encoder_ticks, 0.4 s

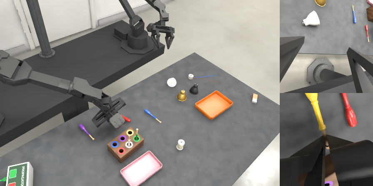R joints 48 42 71 7 47 51, 444 -23 37, 16 31 -94, 9 94 33, 4. L joints -16 -40 152 48 49 128, 299 421 168, 55 -42 -72, -26 -91 34, 66. Camera 919 -405 855, -47 51 -72, 70 72 6
2589,2520,2861,2128,2585,2624,4,1863,1598,3779,2597,2605,3507,66

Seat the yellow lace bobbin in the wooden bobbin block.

2674,2458,2926,1714,2521,2956,0,1863,1598,3779,2597,2605,3507,66
